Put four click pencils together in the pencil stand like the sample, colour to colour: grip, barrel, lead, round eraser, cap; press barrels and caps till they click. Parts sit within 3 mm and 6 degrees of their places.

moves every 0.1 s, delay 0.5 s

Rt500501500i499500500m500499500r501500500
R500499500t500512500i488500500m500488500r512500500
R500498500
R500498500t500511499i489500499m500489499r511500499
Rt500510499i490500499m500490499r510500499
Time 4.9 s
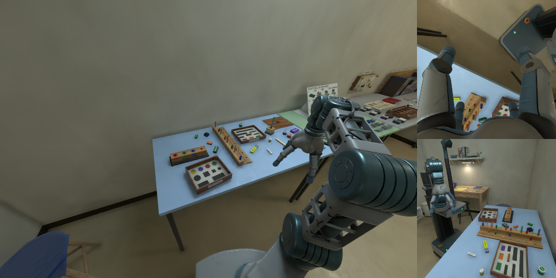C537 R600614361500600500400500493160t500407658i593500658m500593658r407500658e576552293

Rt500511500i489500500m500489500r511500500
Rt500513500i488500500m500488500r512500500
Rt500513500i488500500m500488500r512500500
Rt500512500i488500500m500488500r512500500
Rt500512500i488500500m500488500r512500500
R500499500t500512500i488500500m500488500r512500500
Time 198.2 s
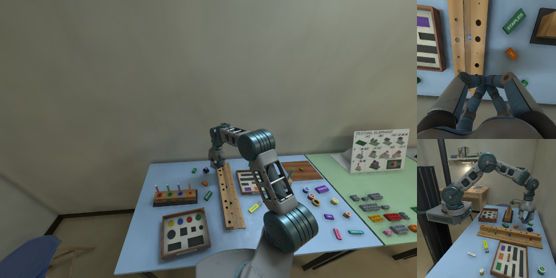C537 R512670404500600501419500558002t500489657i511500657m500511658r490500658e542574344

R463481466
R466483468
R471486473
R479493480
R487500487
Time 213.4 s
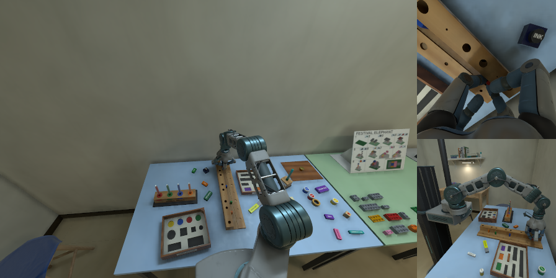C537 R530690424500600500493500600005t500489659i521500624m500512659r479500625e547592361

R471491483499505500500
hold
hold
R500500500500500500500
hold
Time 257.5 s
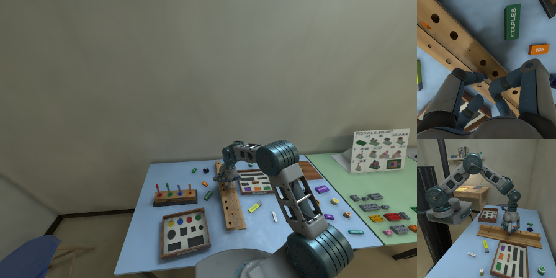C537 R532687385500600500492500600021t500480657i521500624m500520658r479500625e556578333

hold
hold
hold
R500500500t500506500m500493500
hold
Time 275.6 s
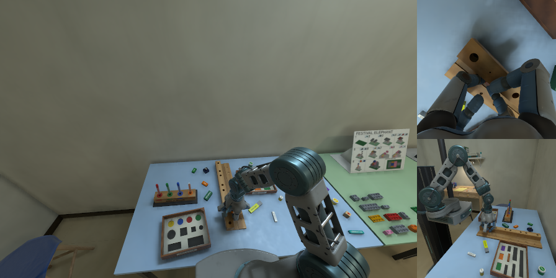C537 R536695345500600500492500600008t500486658i521500624m500513657r479500625e558568312

R503500501
hold
R501500500
hold
hold
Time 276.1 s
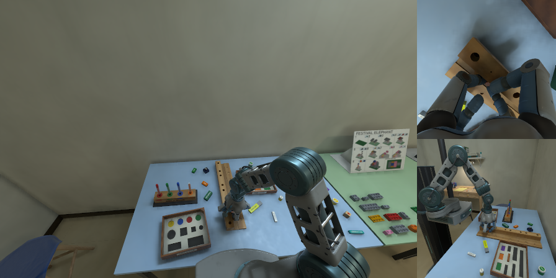C537 R537695345500600500492500600008t500487657i521500624m500514656r479500625e558568312

hold
Rt500492500m500508500
Rt500489500
Rt500487499m500508499
Rt500497500m500502500
Rt500504501m500498501
Rt500506501m500496501
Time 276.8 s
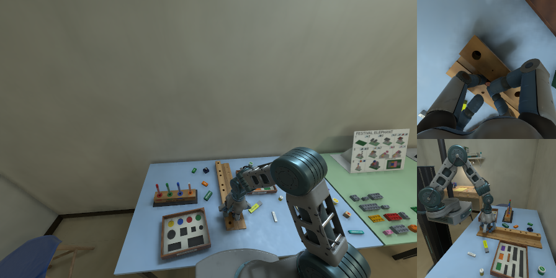C537 R538695345500600500492500600010t500486657i521500624m500515656r479500625e558568312

Rm500497501
Rt500502500
hold
hold
R498500500
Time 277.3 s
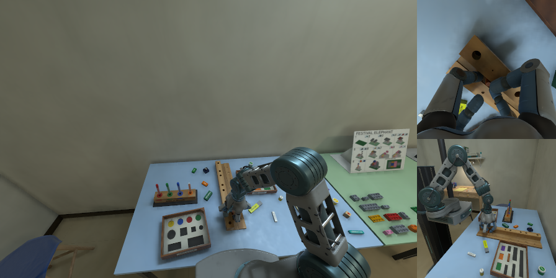C537 R538695345500600500492500600021t500480658i521500624m500520657r479500625e558568312

R497500500
R497500500
R497500500
hold
hold
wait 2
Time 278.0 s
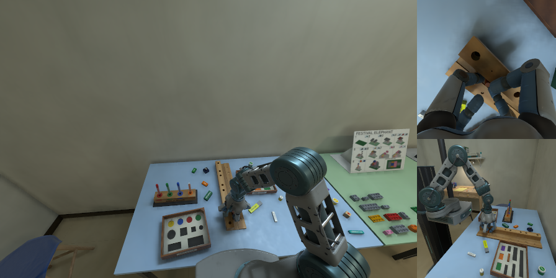C537 R537695345500600500492500600017t500482658i521500624m500518657r479500625e558568313

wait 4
R501499501
hold
hold
hold
Rt500504500m500495500
hold
hold
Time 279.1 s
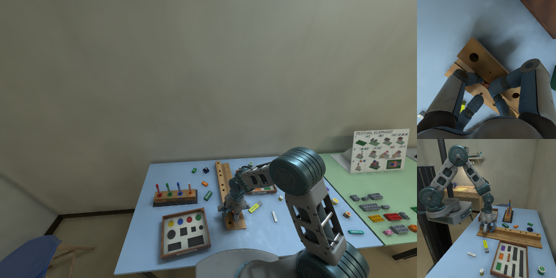C537 R537695345500600500492500600017t500482658i521500624m500518657r479500625e558568313

Rm500498500
Rt500503499m500497500
Rt500504499m500496500
Rm500495499
Rt500504498m500494498
Rm500493496
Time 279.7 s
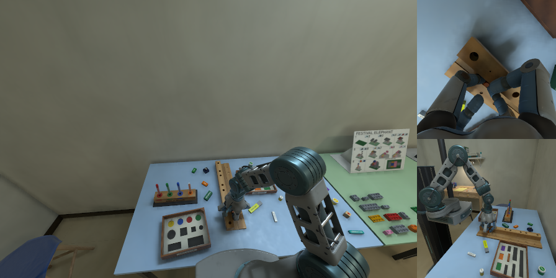C537 R537695345500600500492500600011t500485658i521500624m500515658r479500625e558568313

Rt500504497
hold
hold
R500489500
R499477500
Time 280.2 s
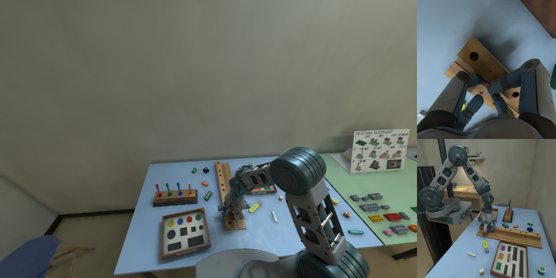C537 R537694345500600500492500600009t500486658i521500624m500514659r479500625e558568313

R495464502500501500500
R488458505500503500500
R476461511499507500500
R465468515499510500500
R458475518500511500500e485504508
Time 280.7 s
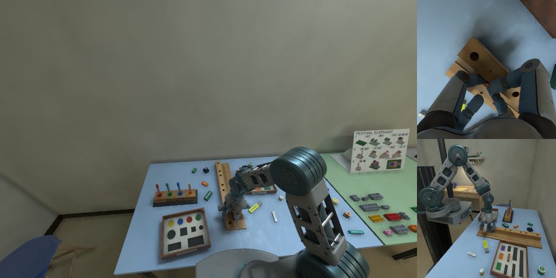C537 R537692345500600500492500600009t500486657i521500624m500514658r479500625e560566310

R455479519500512500500
R454482518500512500500
R453484520500512500500
R453484520500512500500
R454483519500513500500
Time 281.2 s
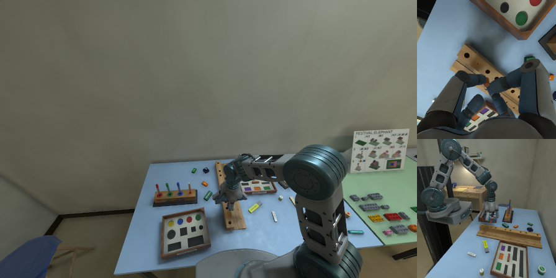C537 R525673350500600500503500600009t500486657i521500624m500514658r479500625e559561307

R454484519500513500500
R454484519500512500500
R458486517501511500500
R464488515501509501500e476512515
R474495510500507501500
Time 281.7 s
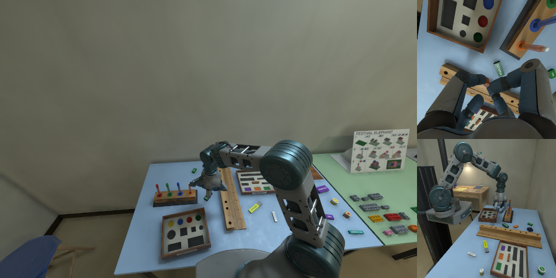C537 R501663360500600500525500597009t500486657i521500624m500514658r479500625e546566317

R484501507500504500500
R492503503501502500500
hold
hold
hold
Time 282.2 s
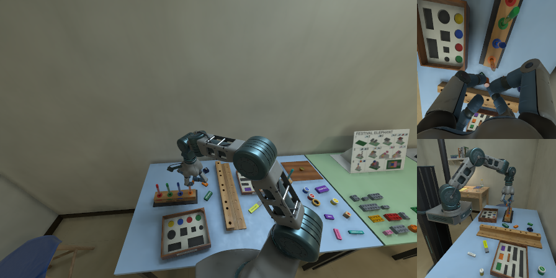C537 R479656369500600500545500590008t500486657i521500624m500514658r479500625e533571327

R500500501
hold
hold
hold
R501503500
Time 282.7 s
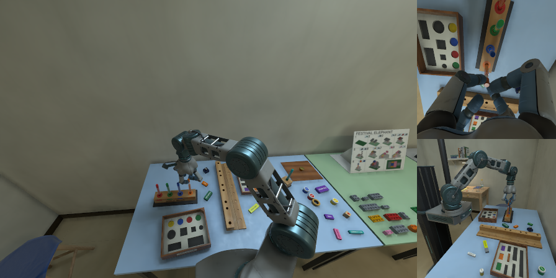C537 R476657370500600500547500588008t500486657i521500624m500514658r479500625e531572327

R502505500
R501507500
R500507500
R500506500
R501505500500500501500
R502503499504500506500
R504501498508500510500
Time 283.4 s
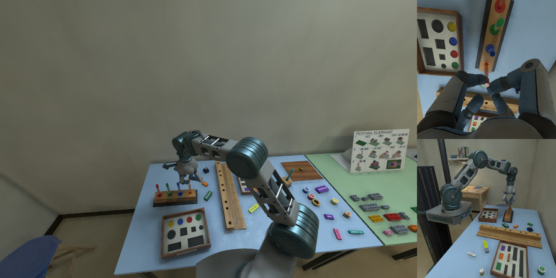C537 R477658371500600500547500588008t500486657i521500624m500514658r479500625e531573328

R505500496510500513500
R504501497510500513500
R504501497509500512500
R503501497507500510500
R502501498504500506500
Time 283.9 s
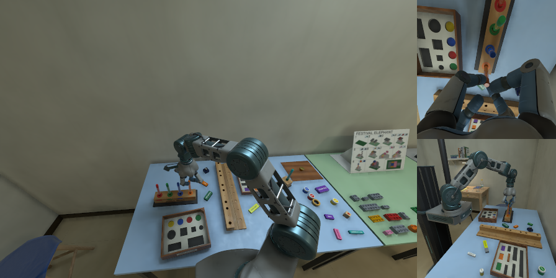C537 R477661370495600504547499588008t500486657i521500624m500514658r479500625e535571324

R500502500
R500503500
R500503500499500499500
R499501501496500495500
R496500503492500490500
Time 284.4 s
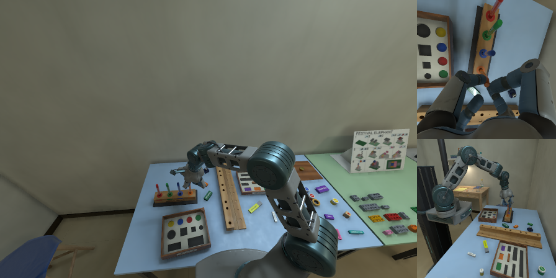C537 R478661369475595519548495588008t500486657i521500624m500514658r479500625e544567315

R495500504490500486500
R495501504490500486500
R496501503491500488500
R497501502493500491500
R499500501496500495500
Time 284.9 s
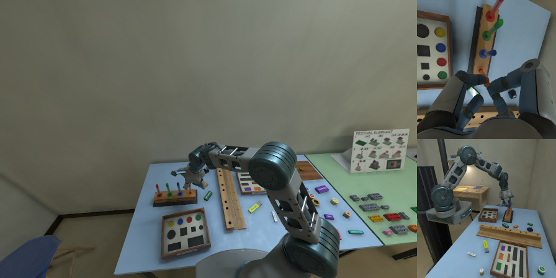C537 R478662370479596516548496588008t500486657i521500624m500514658r479500625e541569319

R500500500
hold
hold
R499502500
R499503500
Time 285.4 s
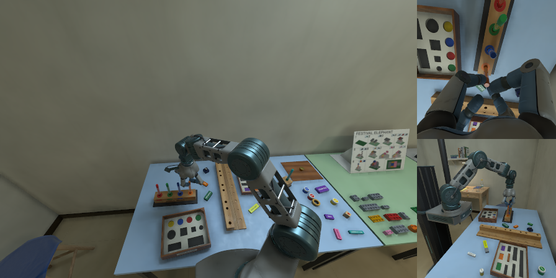C537 R477663370499600500547500588008t500486657i521500624m500514658r479500625e531573328

R500503500
hold
hold
R500500500
Rt500494500m500506500
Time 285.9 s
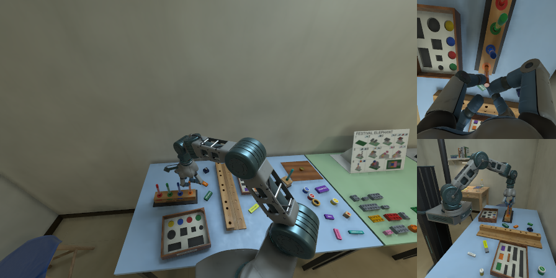C537 R476663371500600500547500588008t500486657i521500624m500514658r479500625e530574329

Rt500490500m500508500
Rt500488499
Rt500495500
Rt500501501m500501500
Rt500504501m500499500
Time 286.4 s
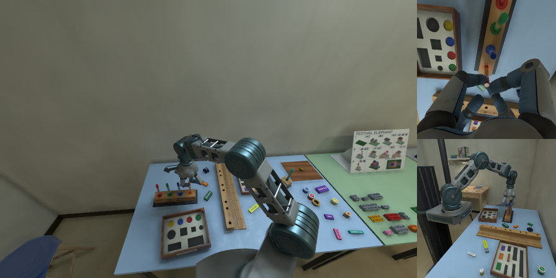C537 R476664371500600500547500588010t500486657i521500624m500515658r479500625e530574329

hold
Rt500502500
hold
hold
R500491500
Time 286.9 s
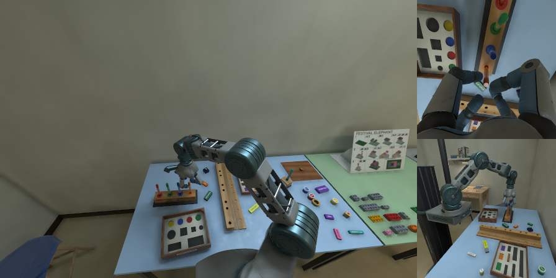C537 R476664371500600500547500588024t500478657i521500624m500521658r479500625e530574329

R500483500e502498498
R500479500e504497497
R501481500
R500489500
R500496500
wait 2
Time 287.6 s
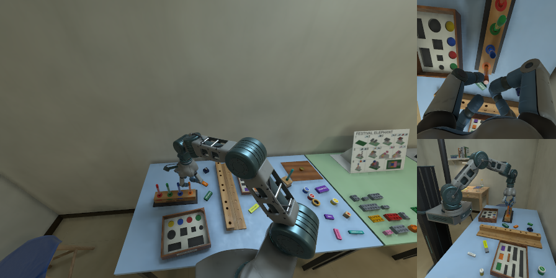C537 R476659371500600500547500588021t500480657i521500624m500520658r479500625e531573328

Rt500511500m500492500
Rt500512499
Rm500491499
Rm500492498
hold
hold
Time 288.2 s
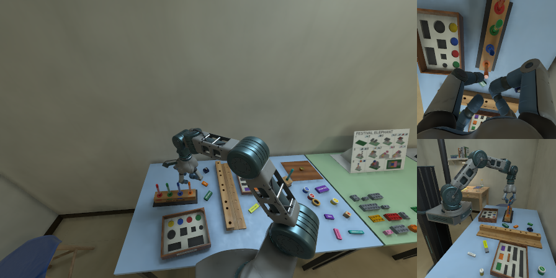C537 R477655371500600500547500588021t500480657i521500624m500520658r479500625e532572327

hold
hold
hold
hold
hold
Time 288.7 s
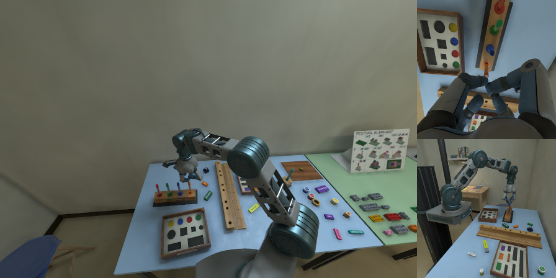C537 R477655371500600500547500588000t500492656i521500624m500509657r479500625e532572327

hold
R500504500
R499509499
R499511499
R500509499
R500508500
R500507500
R500508500
R500508500m500498499
R500510500m500497499
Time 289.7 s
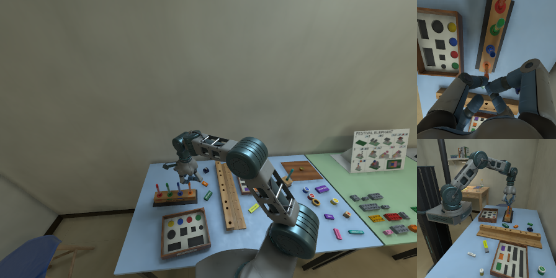C537 R476659370500600500547500588000t500492656i521500624m500509657r479500625e531573328

R500513500t500501501
R501513500m500496499
Rm500495499
R502509500t500501501
R502505499m500493498
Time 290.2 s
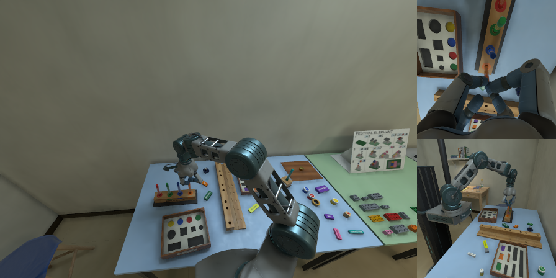C537 R476661371499600500547500588000t500492656i521500624m500508656r479500625e530574328

R501503499
R501501499
R501500500t500500498m500499498
R501500500t500500496m500501498
R500499500t500501495m500499498
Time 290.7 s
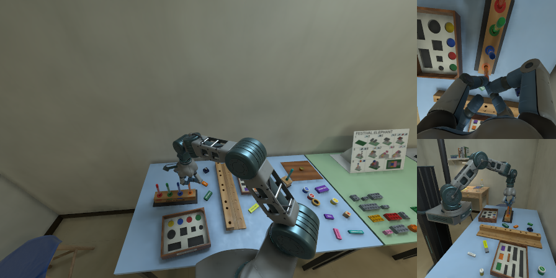C537 R476661371499600501547500588000t500492657i521500624m500508657r479500625e530573328

Rt500501499m500499499
R500498500t500501501m500499500
R500497500t500501502
R500495500
R500493500
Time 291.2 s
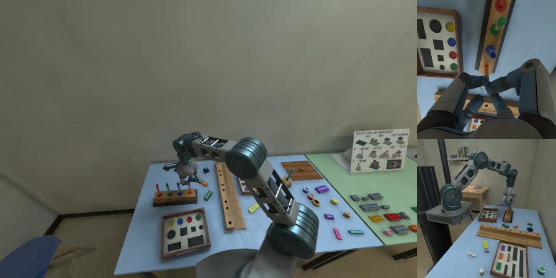C537 R476660370500600500547500588000t500491655i521500624m500509656r479500625e531573328

R500495500
R500498500
hold
hold
R494494500
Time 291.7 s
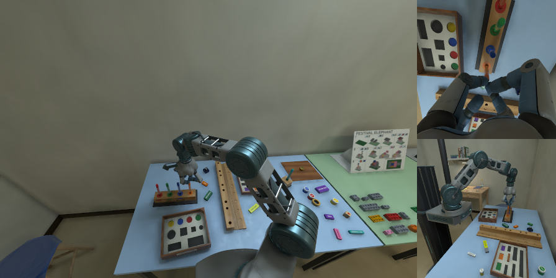C537 R476658370500600500547500588000t500492657i521500624m500509657r479500625e531572328

R486489499
R474492498
R468498497
R471501498
R480501498e485510504
R490500499e492508502
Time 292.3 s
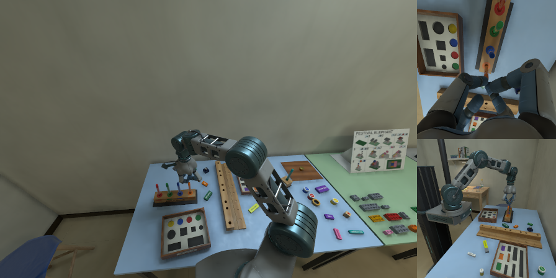C537 R473655370499600500547500588000t500492657i521500624m500509657r479500625e529572328

Re499503500
hold
hold
hold
hold
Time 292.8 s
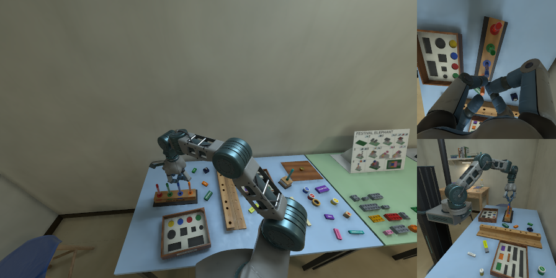C537 R461655369500600500547500588000t500492657i521500624m500509657r479500625e521576330

hold
R500504500
R500509500
R501511499
R501509499
R500508500
R500508500
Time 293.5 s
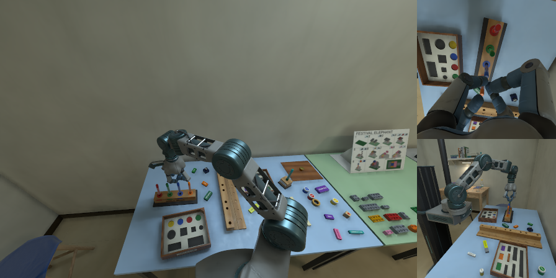C537 R461655369499600500547500588000t500492657i521500624m500509657r479500625e521576330

R500508500
R501508500m500498499
R501511500m500497499
R501513500m500496499
R501514500t500501501
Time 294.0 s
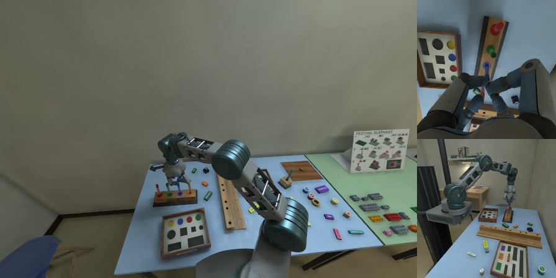C537 R461660369500600500547500588000t500492657i521500624m500509657r479500625e520578331

Rm500495500
R501509500t500502501
R501506500
R501503500
R501501500
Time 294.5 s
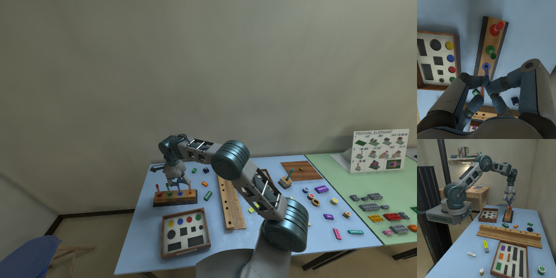C537 R461661370499600501547500588000t500492656i521500624m500508656r479500625e520578331

R501501500t500501498m500500498
R501500500t500501496m500504499
Rt500502495m500507500
R500499500t500501498m500503499
R500498500t500500501m500498499
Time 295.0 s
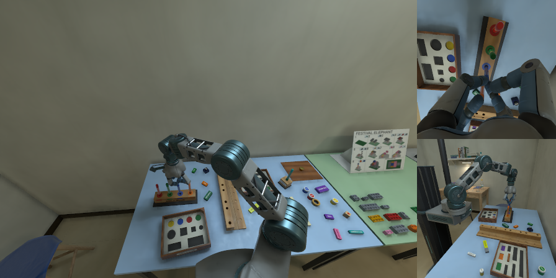C537 R461660369499600500547500588000t500492658i521500624m500507658r479500625e520577331

R500497500m500495499
R500495500t500500502
R500493500t500500501
R500494500
hold
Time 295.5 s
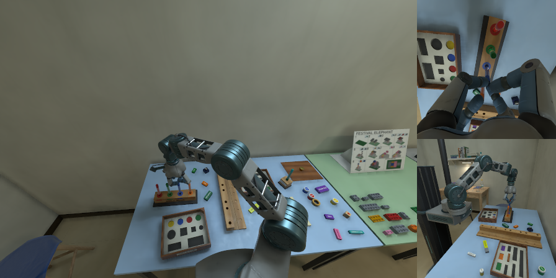C537 R461660369500600500547500588000t500493654i521500624m500512657r479500625e520577331

hold
hold
R494494499
R485489498
R474492498
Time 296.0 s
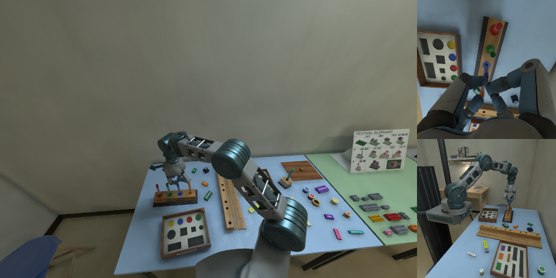C537 R461658369500600500547500588000t500492657i521500624m500509657r479500625e521576330

R468499498
R471501498
R480501498
R490500499
hold
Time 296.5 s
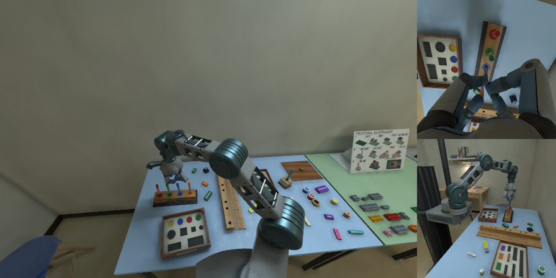C537 R456655369500600500547500588000t500492657i521500624m500509657r479500625e516577331

hold
hold
hold
hold
hold
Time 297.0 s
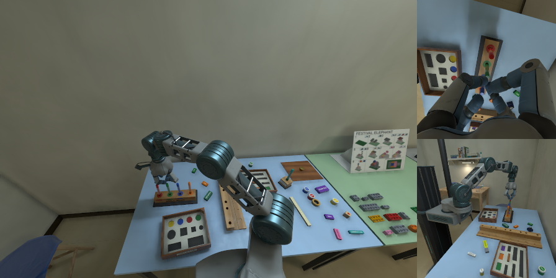C537 R446655368500600500547500588000t500492657i521500624m500509657r479500625e509580333

R501504501
R501509501
R500510500
R500509500
R500509500
R501508500
R500507500
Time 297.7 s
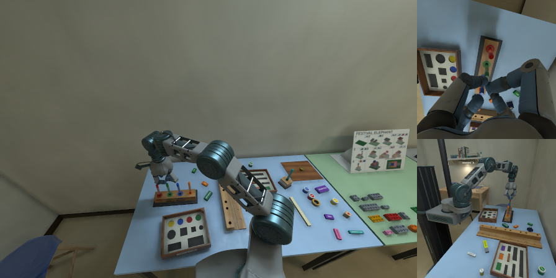C537 R447656368500600500547500588000t500492657i521500624m500509657r479500625e509580333

R500508499m500498499e500506500
R500511499m500497499
R501513499m500495498
R501514500m500494498
Rt500500501m500494498
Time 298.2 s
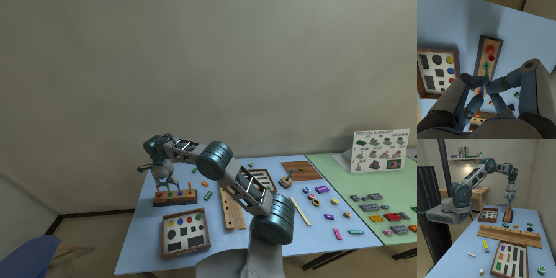C537 R447660368500600500547500588000t500492657i521500624m500509657r479500625e508581333

R501509500m500493498
R501506500
R501503501
R501501500
R501500500t500502499m500500498
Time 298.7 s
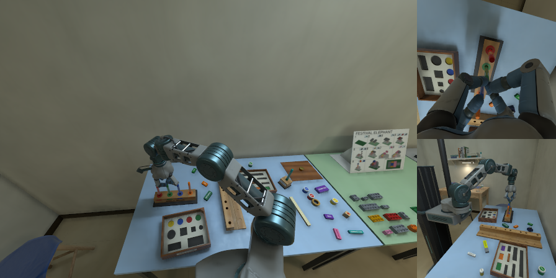C537 R446661368498600501547500588000t500492656i521500624m500508656r479500625e508582333

R500500500t500503498m500502498
R500499500t500504497m500500499
R500498500t500502498
Rt500499500
R500497500t500499501
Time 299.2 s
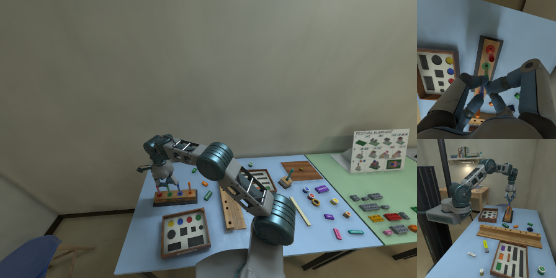C537 R446660368499600500547500588000t500491658i521500624m500507657r479500625e508582333

R500495500
R500493500
R500494500
hold
hold
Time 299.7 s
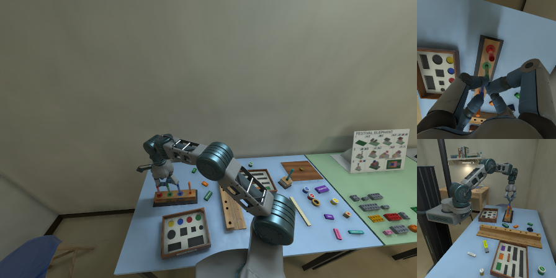C537 R446660368500600500547500588000t500492656i521500624m500509657r479500625e508581333

hold
R494495499
R487490499
R477492498
R472498497
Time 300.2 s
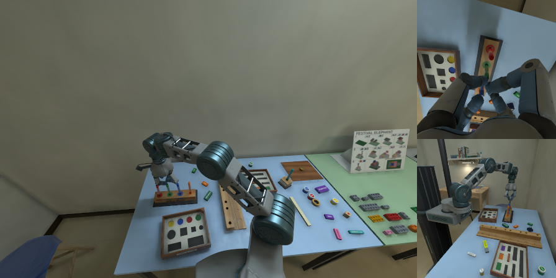C537 R446658368500600500547500588000t500492657i521500624m500509657r479500625e509581333

R474501497
R482501498
R491500499
hold
hold
